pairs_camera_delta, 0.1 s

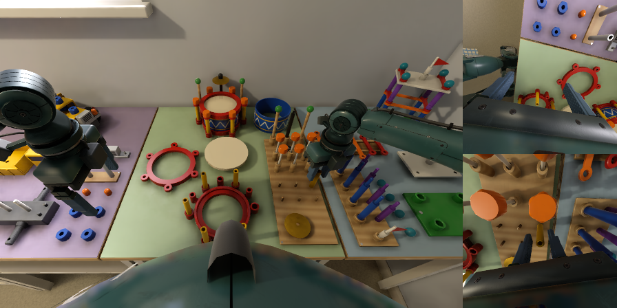R 250 59 596, 0 67 74, 96 -19 18, 32. L -269 66 425, 1 66 75, 0 -75 66, 100. Base. Head 0 48. Camera 546, 0 -67 -74

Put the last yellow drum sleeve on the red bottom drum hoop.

R: position x=+0 y=+0 z=+0 grip=-24 | L: position x=+0 y=+0 z=+0 | base forward=+0 left=+0 turn_left=+0.0
